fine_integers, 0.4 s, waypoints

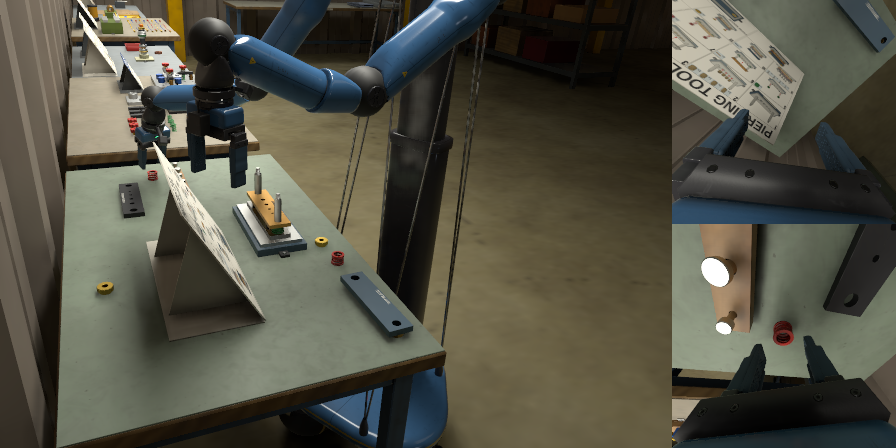R 273 -736 58, -4 -25 -97, 99 -14 0, 54. L 639 -3 326, 0 0 -100, 0 100 0, 94. Base. Camera 1257 710 691, -73 -52 -44, -60 79 5
27325,-73571,5845,22321,19415,-2923,5392,63859,-326,32590,0,31411,-4,9400,0,0,0

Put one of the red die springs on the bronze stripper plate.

27374,-73634,2269,22321,19407,-2918,4492,63881,-341,32579,0,31410,-3,9400,3,11,1
